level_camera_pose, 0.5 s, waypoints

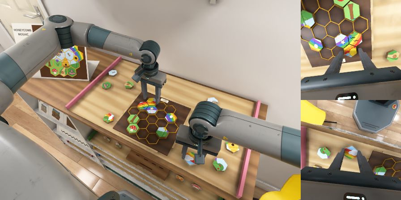R 125 631 254, 0 100 0, -93 0 38, 45. L -22 628 549, -1 100 0, -87 -1 49, 56. Base. Camera 674, -3 76 65, 100 4 0
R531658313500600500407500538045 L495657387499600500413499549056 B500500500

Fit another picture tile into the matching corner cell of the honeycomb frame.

R527653329500600500408500461035 L490653403499600500413499548056
